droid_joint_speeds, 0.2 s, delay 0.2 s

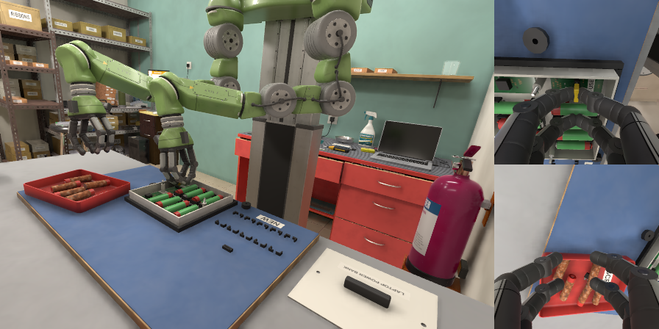R joints 18 -4 76 39 132 150 -9, 516 -282 111, 0 23 -97, -40 89 21, 32, tips 19 -24 146, 18 24 147, -18 24 146, -18 -24 146. L joints -45 -14 86 26 41 -137 94, 391 -47 51, 0 26 -97, -100 0 0, 0, tips 18 6 146, 18 -8 146, -18 -5 145, -18 4 145. Torso joints 688. Base. Camera 837 487 314, -78 -55 -28, -59 80 9

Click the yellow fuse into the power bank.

[0.00, 0.00, 0.00, 0.00, 0.00, 0.00, 0.00, 0.75, 0.000, 0.000, 0.000, 0.000, 0.000, 0.000, 0.000, 0.000, 0.000, 0.000, 0.000, 0.000, -0.01, 0.01, -0.02, 0.01, -0.01, 0.02, -0.04, 1.00, 0.000, 0.000, 0.000, 0.000, 0.000, 0.000, 0.000, 0.000, 0.000, 0.000, 0.000, 0.000, 0.000, 0.000, 0.000, 0.00]
